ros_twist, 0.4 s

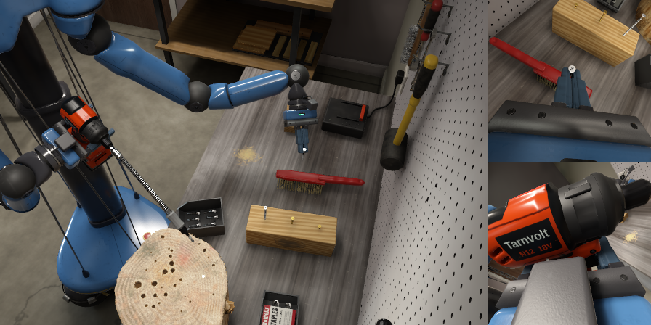R 355 162 451, -42 91 1, 76 36 -55, 65. L 451 697 163, 71 -23 -66, -27 -96 5, 4. Base. Camera 1134 203 1214, -55 24 -80, 42 91 -2

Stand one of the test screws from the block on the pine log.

right_twist: {linear: {x: 0.000, y: 0.000, z: 0.000}, angular: {x: 0.00, y: 0.00, z: 0.00}}
right_gripper: {position: 0.064}
left_twist: {linear: {x: 0.160, y: -0.150, z: 0.073}, angular: {x: 0.02, y: -0.01, z: -0.34}}
left_gripper: {position: 0.000}
cmd_vel: {linear: {x: 0.000, y: 0.000}, angular: {z: 0.000}}
